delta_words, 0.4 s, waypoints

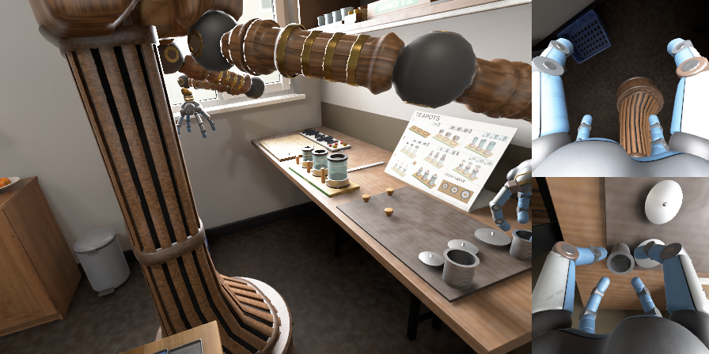R 610 470 602, 0 100 0, 41 0 91, 72, tips 0 -46 179, 46 0 179, 0 46 179, -45 0 179. L -444 359 1600, 0 100 0, 81 0 59, 195, tips 0 110 179, 110 0 179, 0 -110 179, -110 0 179. Base. Camera 570, -5 39 92, 99 12 0

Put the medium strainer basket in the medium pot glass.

R down 16t500500500i500500500m500500500r500500500 L right 0 tipaway 0 B500500500
